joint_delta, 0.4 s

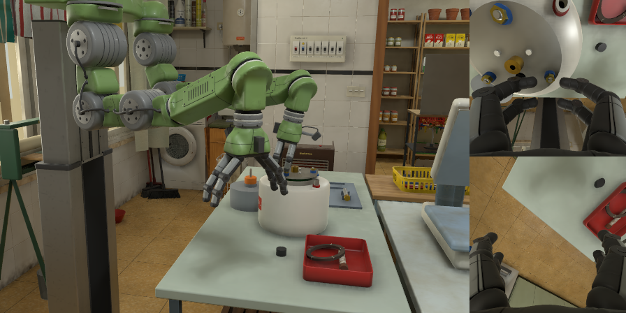R joints 23 -2 84 31 63 -151 -1, 506 -376 228, 0 1 -100, 76 66 0, 126, tips 19 -85 140, 18 85 140, -18 85 140, -18 -85 140. L joints -20 23 62 17 124 148 -130, 546 16 195, -19 1 -98, -2 -100 0, 31, tips 18 24 131, 18 -23 130, -18 -23 130, -18 23 130. Torso joints 761. Base. Camera 646 -1235 503, -19 96 -21, 98 19 1

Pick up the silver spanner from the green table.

R499500500500500500501500t500500500i500500500m500500500r500500501 L586505527481478524504499t500501500i500500500m500500500r500499500 B500500500
